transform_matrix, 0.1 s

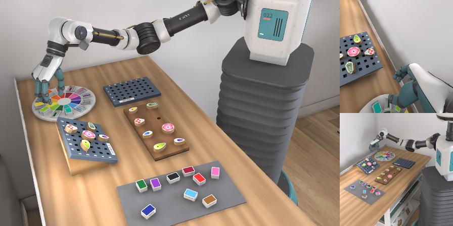R 542 -604 119, 0 0 -100, 100 -8 0, 40, tips 15 19 124, 24 75 125, 7 75 125, -10 40 66, -21 39 59. Base. Camera 1202 119 703, -74 -33 -58, -42 91 1
matrix: 0.080 0.997 -0.003 0.542 0.997 -0.080 -0.004 -0.604 -0.004 -0.002 -1.000 0.119; gripper: 0.040; thumb: 0.015 0.019 0.124; index: 0.024 0.075 0.125; middle: 0.007 0.075 0.125; ring: -0.010 0.040 0.066; little: -0.021 0.039 0.059
base: 0.000 0.000 0.000

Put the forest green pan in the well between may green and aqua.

matrix: -0.068 0.998 0.000 0.560 0.998 0.068 0.009 -0.550 0.009 0.001 -1.000 0.125; gripper: 0.041; thumb: 0.015 0.020 0.124; middle: 0.007 0.074 0.125
